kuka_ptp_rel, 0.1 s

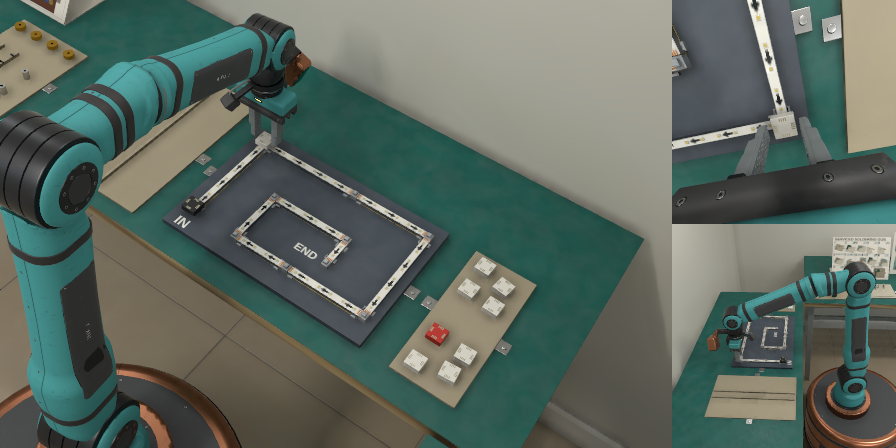R joints 7 1 110 0 68 6, 645 -72 41, 0 0 -100, 23 97 0, 39. Camera -392 -541 1179, 60 18 -78, 36 -93 7

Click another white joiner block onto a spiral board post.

PTP_REL {A1 1.11, A2 -0.19, A3 -0.11, A4 0.01, A5 0.29, A6 -0.62}
